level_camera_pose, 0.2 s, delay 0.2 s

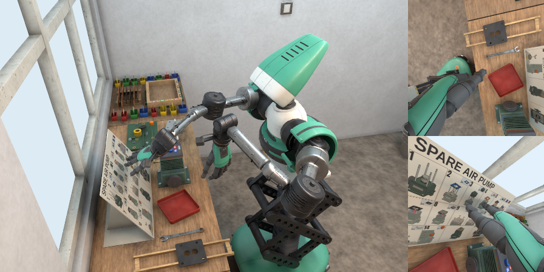R -237 844 1011, 8 99 15, -89 0 45, 47, tips 69 88 86, 34 144 96, 6 157 98, -23 148 93, -49 124 82. L -22 791 1002, -50 61 62, -38 -79 48, 11, tips 69 -88 87, 29 -110 120, 5 -117 127, -18 -109 121, -42 -93 104. Base. Camera 1057, -2 56 83, 100 4 0
R441711503508599515411500545047t500500500i500500500m500500500r500500500l500500500 L495698501450561562462421548011t500500500i500500500m500500500r500500500l500500500 B500500500

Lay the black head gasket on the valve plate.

Ri500502497 L494698501450561562462421548011t499501500i500501500l500500501 B526575459
